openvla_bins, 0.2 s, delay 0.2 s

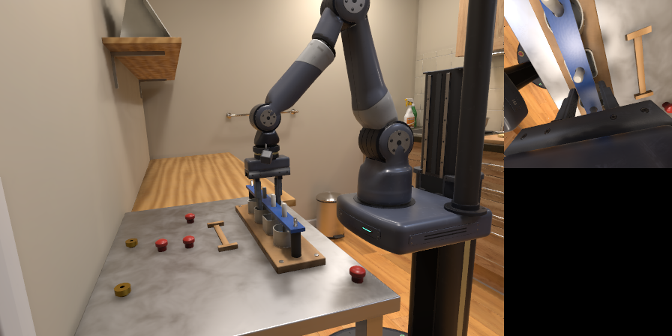R 45 91 824, 6 98 20, -97 11 -24, 42. Base. Camera 342, -6 -98 -20

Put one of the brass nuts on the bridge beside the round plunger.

127 123 127 128 128 128 97 128 128 128
